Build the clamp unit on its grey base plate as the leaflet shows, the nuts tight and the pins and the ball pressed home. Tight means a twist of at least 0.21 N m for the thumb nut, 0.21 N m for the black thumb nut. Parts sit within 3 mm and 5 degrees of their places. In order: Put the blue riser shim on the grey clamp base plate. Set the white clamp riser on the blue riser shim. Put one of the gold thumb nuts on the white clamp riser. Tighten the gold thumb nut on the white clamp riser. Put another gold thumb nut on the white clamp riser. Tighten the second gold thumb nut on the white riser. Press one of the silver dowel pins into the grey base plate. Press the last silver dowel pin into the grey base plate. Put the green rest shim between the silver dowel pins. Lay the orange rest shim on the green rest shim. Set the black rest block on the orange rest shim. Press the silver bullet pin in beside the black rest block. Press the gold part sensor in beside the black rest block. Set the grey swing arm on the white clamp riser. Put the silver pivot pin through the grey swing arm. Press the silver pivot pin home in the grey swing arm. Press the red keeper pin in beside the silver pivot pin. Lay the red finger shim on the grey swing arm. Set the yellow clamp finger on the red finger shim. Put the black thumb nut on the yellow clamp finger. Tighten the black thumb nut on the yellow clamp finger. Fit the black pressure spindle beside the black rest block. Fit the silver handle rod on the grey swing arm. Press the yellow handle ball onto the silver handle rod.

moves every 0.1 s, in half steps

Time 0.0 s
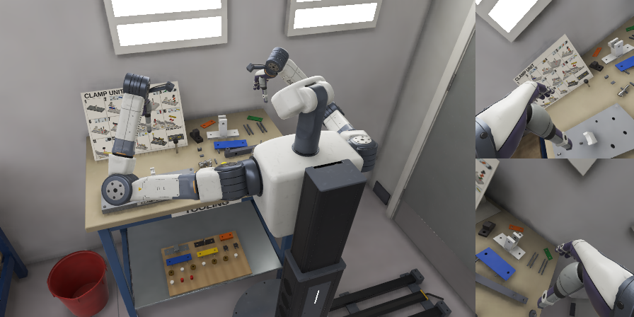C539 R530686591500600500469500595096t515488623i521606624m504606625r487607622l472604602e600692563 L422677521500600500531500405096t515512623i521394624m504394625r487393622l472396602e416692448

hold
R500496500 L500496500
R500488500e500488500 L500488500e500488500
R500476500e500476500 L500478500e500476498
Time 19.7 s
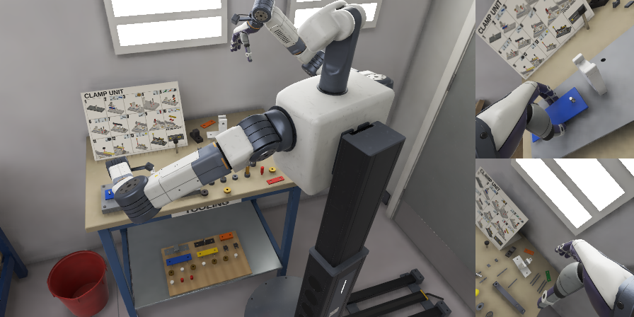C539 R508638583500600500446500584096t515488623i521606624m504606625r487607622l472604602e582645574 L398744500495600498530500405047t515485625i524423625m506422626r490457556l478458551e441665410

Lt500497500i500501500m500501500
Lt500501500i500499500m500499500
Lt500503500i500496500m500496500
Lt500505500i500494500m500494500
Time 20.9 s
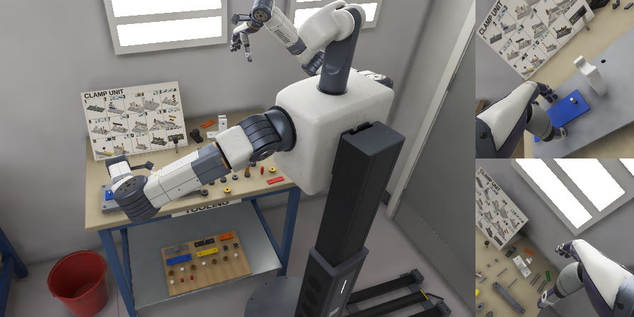C539 R508638583500600500446500584096t515488623i521606624m504606625r487607622l472604602e582645574 L398742500495600498530500404064t515493625i524414625m506414626r490460566l478461559e441664410

L511440511
L523418525
L539416547500502498500
L551424562
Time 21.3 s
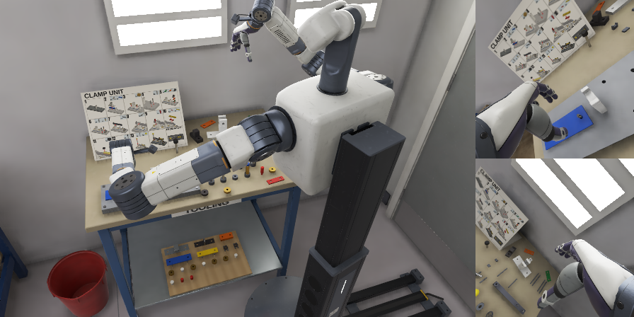C539 R508638583500600500446500584096t515488623i521606624m504606625r487607622l472604602e582645574 L404726507495600499529500404064t515493625i524414625m506414626r490460566l478461559e439659409

L564442576500504498500
L567454582
L571464586500502498500
L573470587500502498500
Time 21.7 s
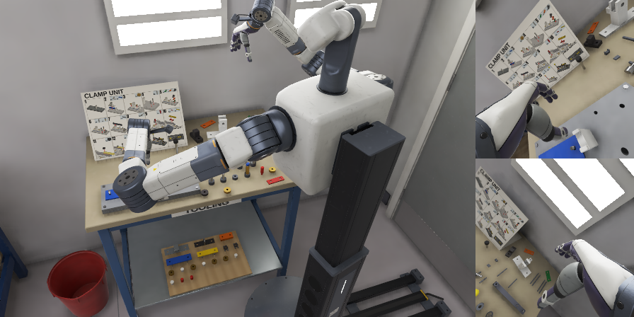C539 R508638583500600500446500584096t515488623i521606624m504606625r487607622l472604602e582645574 L418717524496600499527500404064t515493625i524414625m506414626r490460566l478461559e439663418

L575476587500504498500
L575482587
L574484589500504498500
L574486589
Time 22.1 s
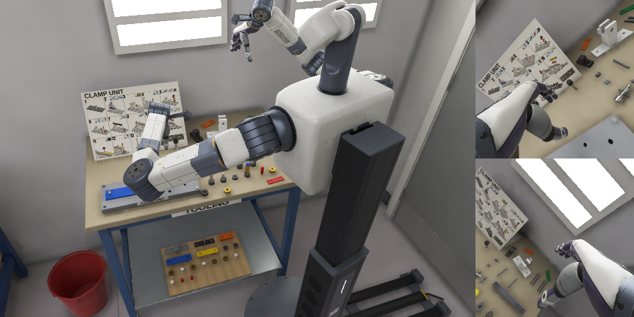C539 R508638583500600500446500584096t515488623i521606624m504606625r487607622l472604602e582645574 L433713542497600499525500403064t515493625i524414625m506414626r490460566l478461559e440670434

L574488589500504500500
L575490587
L574488589502502498500
L574488589502504498500
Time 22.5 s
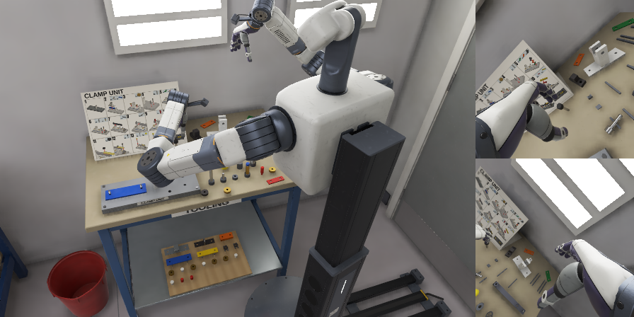C539 R508638583500600500446500584096t515488623i521606624m504606625r487607622l472604602e582645574 L449711560498600499523500403064t515493625i524414625m506414626r490460566l478461559e445674453

L574488589
L576488589500504500500
L575488587e542490591
L576488589500502498500e546486590
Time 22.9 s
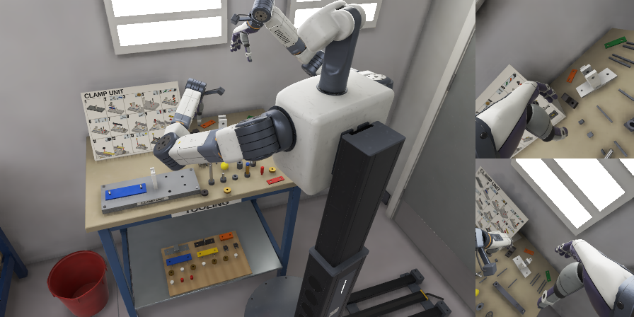C539 R508638583500600500446500584096t515488623i521606624m504606625r487607622l472604602e582645574 L464709578498600499521499402064t515493625i524414625m506414626r490460566l478461559e453674472

L573492587502502498500e553486586
L573498587502504498500
L571506583
L569516580
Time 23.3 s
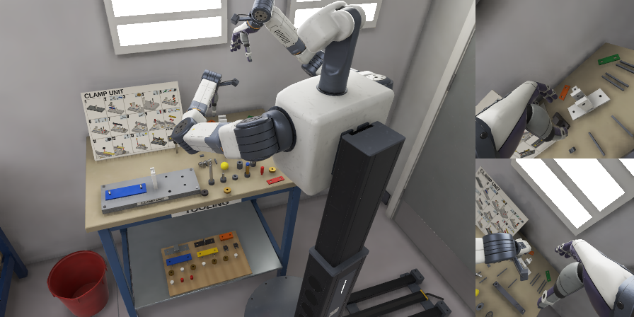C539 R508638583500600500446500584096t515488623i521606624m504606625r487607622l472604602e582645574 L479709596500600499519499402064t515493625i524414625m506414626r490460566l478461559e466671490

L561532569502502500500
L548544558
L528552535
L514550518
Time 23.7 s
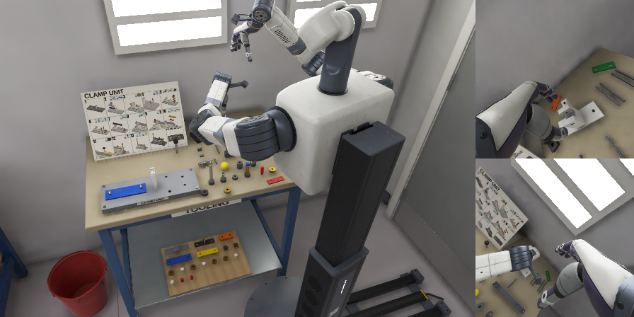C539 R508638584500600500446500584096t515488623i521606624m504606625r487607622l472604602e582645574 L487718606500600500518500402064t515493625i524414625m506414626r490460566l478461559e479669500

L504542504
L500526500
L498512498
hold
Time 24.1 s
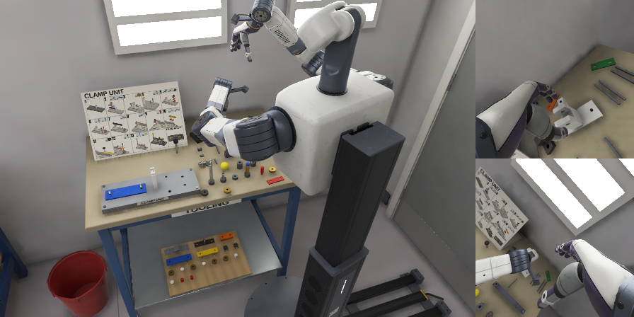C539 R508638583500600500446500584096t515488623i521606624m504606625r487607622l472604602e582645574 L488722606500600500518500402064t515493625i524414625m506414626r490460566l478461559e481671500

L500500500
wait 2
L500502500
L498508500500502498500e496494502
L498516500e496494504
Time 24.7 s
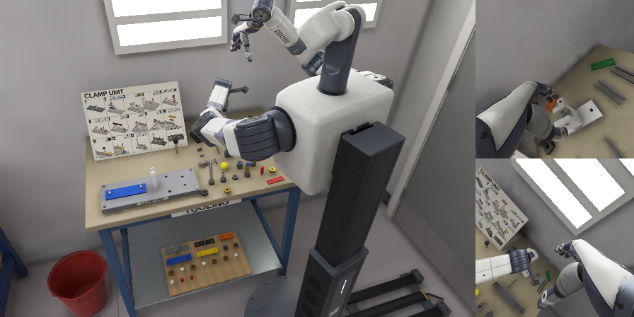C539 R508638583500600500446500584096t515488623i521606624m504606625r487607622l472604602e582645574 L488723606500600500518500402064t515493625i524414625m506414626r490460566l478461559e481671500

L496522500e498496504
L500526500e502498502
L500520500e500496504
L500512500e498496502
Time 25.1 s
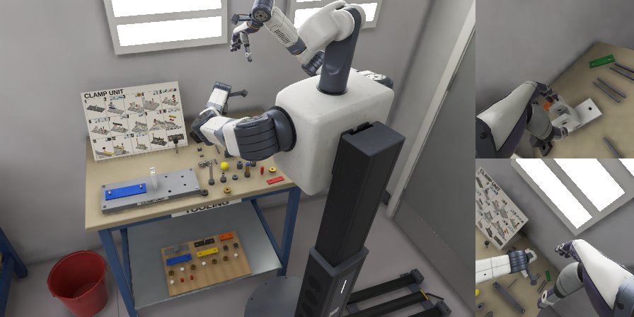C539 R508638583500600500446500584096t515488623i521606624m504606625r487607622l472604602e582645574 L487727607500600500517500401064t515493625i524414625m506414626r490460566l478461559e481670501

hold
hold
L500500500
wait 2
Lt500490500i500512500m500512500
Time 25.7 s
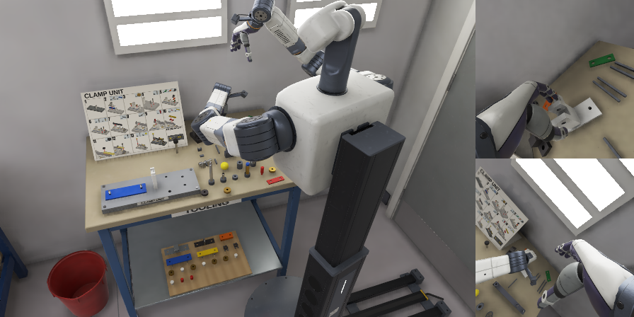C539 R508638583500600500446500584096t515488623i521606624m504606625r487607622l472604602e582645574 L487728606500600500517500402063t515492625i524414625m506414626r490460566l478461559e480670501

Lt500489500
Lt500490500i500512500m500513500
Lt500490500
Lt500502500i500501500m500501500
Lt501486497i499508498m500508497r500500498l501500499
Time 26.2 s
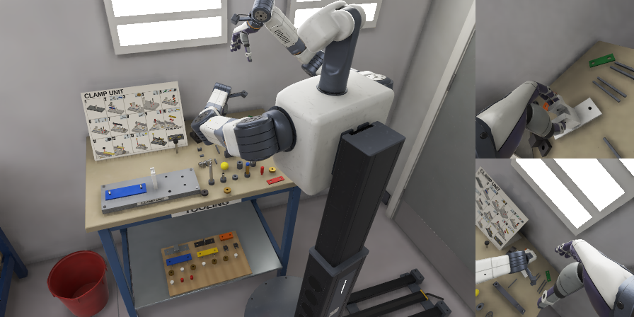C539 R508638583500600500446500584096t515488623i521606624m504606625r487607622l472604602e582645574 L487728607500600500517500402042t515483625i524426626m506426626r490460566l478461559e481670501

Lt503470491i498516496m500516494r500500497l501500497
Lt504460485i498521494m499521491r500500497
L500498500t504462486i498519494m499519492r500500497l501500497
L500496500t504462486i498522494m499522492r500500497
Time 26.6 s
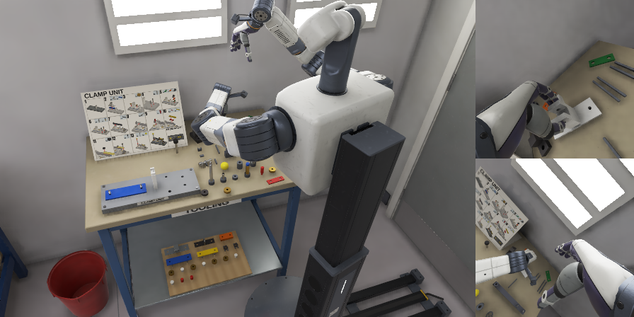C539 R508638583500600500446500584096t515488623i521606624m504606625r487607622l472604602e582645574 L487728606500600500517500401038t515480624i523428625m506428625r490460562l479461556e481670501

L500490500t503464488i498521495m499520493r500500497l500500498
L500482500t503467489i498519495m499519493r500500497l500500498
L500474500500500500500t502470491i499516496m500516494l500500498
L500468500t502475494i499514497m500514496r500499497l500499498
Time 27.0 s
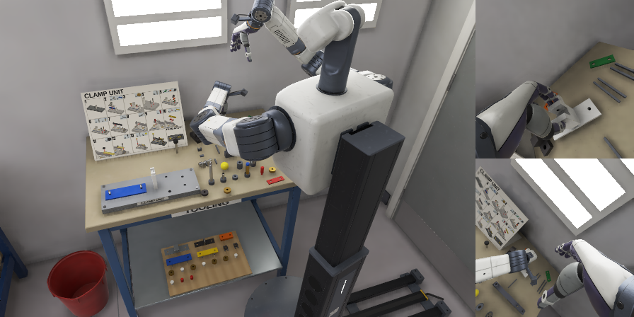C539 R508638584500600500446500584096t515488623i521606624m504606625r487607622l472604602e582645574 L487726607500600500517500402038t515481624i523428626m506428626r490460559l479460554e480669501

L502468500t501479495i499512497m500512496l500499498
L500474500t501482496i499510498m500511497
L500484500t501484497i499509498m500509497r500499499l500499499
Lt501483497l500499499
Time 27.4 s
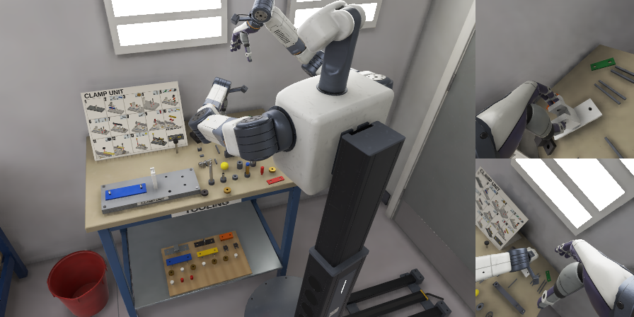C539 R508638584500600500446500584096t515488623i521606624m504606625r487607622l472604602e582645574 L487722607500600500517500402039t515482624i524428626m507428626r490459557l478459552e478668501

Lt501478495i499511497m499511496r500499499
L502494498t502475494i499512497m499513496r500499499
Lt502473493i499513497
Lt503472493m500514495r499499499
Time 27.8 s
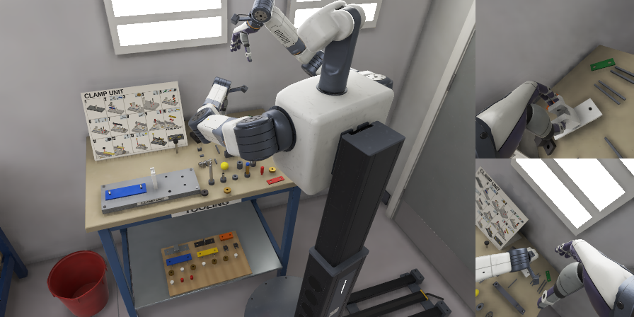C539 R508638584500600500446500584096t515488623i521606624m504606625r487607622l472604602e582645574 L487722607500600500517500401038t515482624i524429625m506428626r490458556l478458551e478668501

hold
L500494500t502473493
L500484498
L503468494498500500500t502475494m499513495r500499500
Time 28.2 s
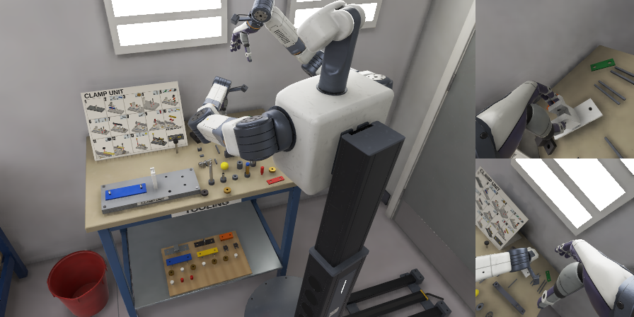C539 R508638584500600500446500584096t515488623i521606624m504606625r487607622l472604602e582645574 L487721606501600500517500401038t515482624i524429625m507428626r490457556l478458551e478668501

L504444478
L508426461
L506422450
L508428449
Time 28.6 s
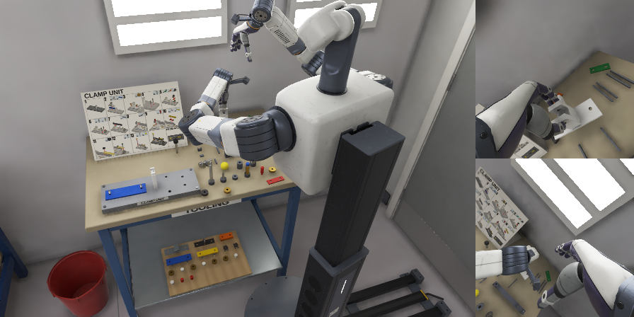C539 R508638584500600500446500584096t515488623i521606624m504606625r487607622l472604602e582645574 L489707599500600500517499402038t515482624i524429625m507429626r490457556l478458551e470667496

L507440457
L506454464e470488482
L505470476e479490488
L504482484e489494493
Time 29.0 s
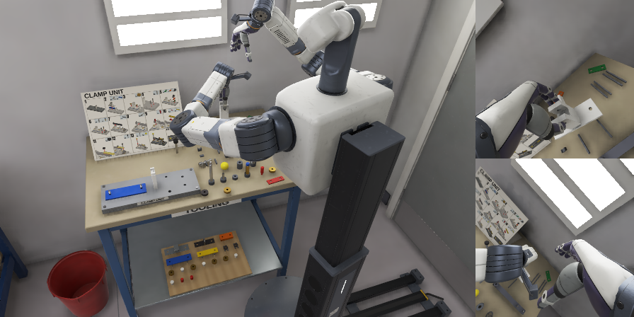C539 R508638584500600500446500584096t515488623i521606624m504606625r487607622l472604602e582645574 L490700593500600499517499402038t515482624i524429625m507429626r490457556l478458551e464665492

L503492492e494498495
L500496496
L500496498
Lt503476494i498512497m499512496
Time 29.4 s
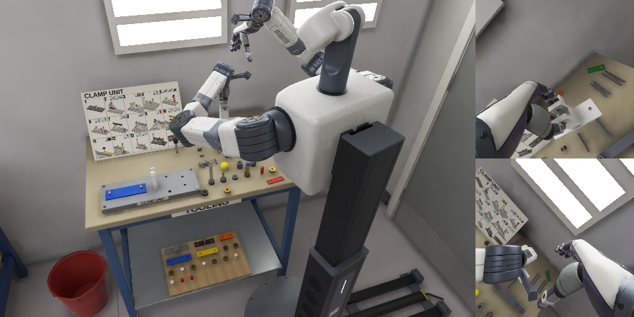C539 R508638584500600500446500584096t515488623i521606624m504606625r487607622l472604602e582645574 L490700592501600499517499402038t515482624i524429625m507429626r490457556l478458551e464665492

hold
hold
Lt502474494
L502494498
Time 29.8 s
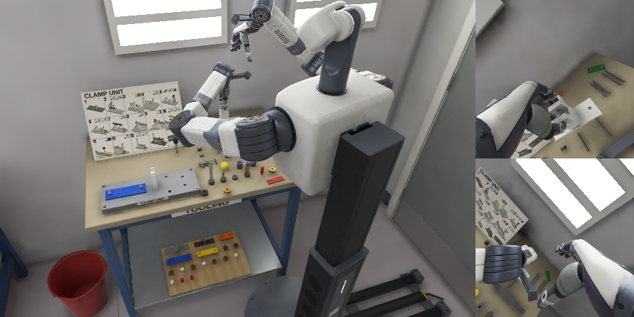C539 R508638584500600500446500584096t515488623i521606624m504606625r487607622l472604602e582645574 L490700592501600499517499402038t516482625i523429625m506429626r490457556l478458551e464665492

hold
hold
hold
B501503500
